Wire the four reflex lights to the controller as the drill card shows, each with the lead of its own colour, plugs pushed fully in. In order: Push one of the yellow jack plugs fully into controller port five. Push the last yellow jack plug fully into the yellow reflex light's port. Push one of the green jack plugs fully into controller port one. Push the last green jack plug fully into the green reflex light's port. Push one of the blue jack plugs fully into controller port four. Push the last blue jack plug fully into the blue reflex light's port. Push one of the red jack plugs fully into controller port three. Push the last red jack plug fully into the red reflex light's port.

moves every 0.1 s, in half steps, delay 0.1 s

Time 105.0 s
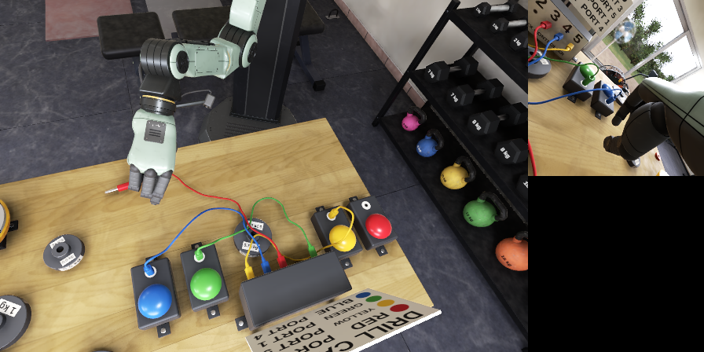C558 R453649324475593474518478404011t520535649i521577650m508552589r487548580e492638436

R425528528513472520500
R425528528513472522500
R429526528513472520500
R435522525513474519500
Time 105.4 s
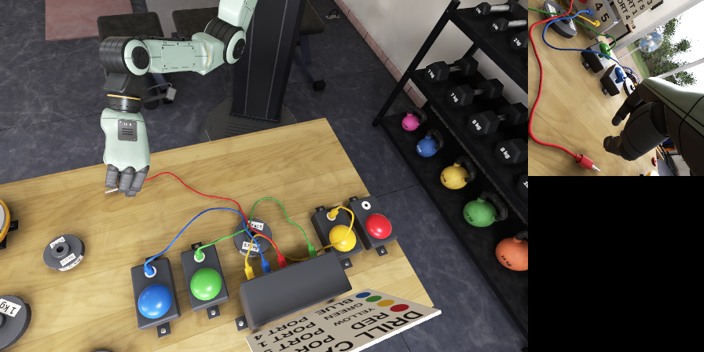C558 R436655330466591476541492409011t520535649i521577650m508552589r487548580e483635436

R448518521510482515500
R463512513505488509500
R483506506503492506500
R496502503502498502500
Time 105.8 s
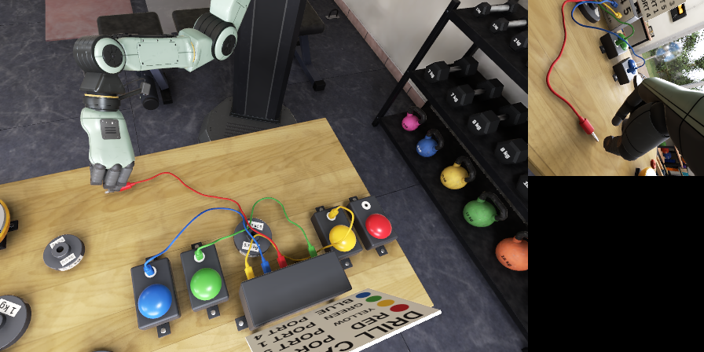C558 R427658333461589477551500414011t520535649i521577650m508552589r487548580e479633435

hold
hold
hold
hold
R513516508500508500500
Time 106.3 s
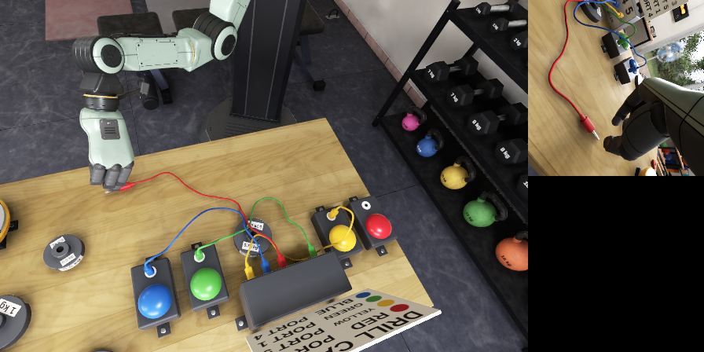C558 R427658333461589477551500414011t520535649i521577650m508552589r487548580e479633435

R524532515498514500500
R522536511498510500500
R513532506500506500500t500503500
R504532503t500506500i500496501
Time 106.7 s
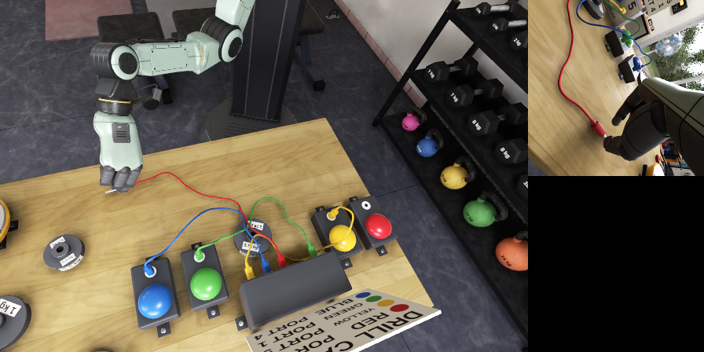C558 R431664335459589479545500411011t520535649i521577650m508552589r487548580e484637439

R502530502
R500516500t500505500i501495500
Rt500505500i501494500
R500504500t500505500i501493500
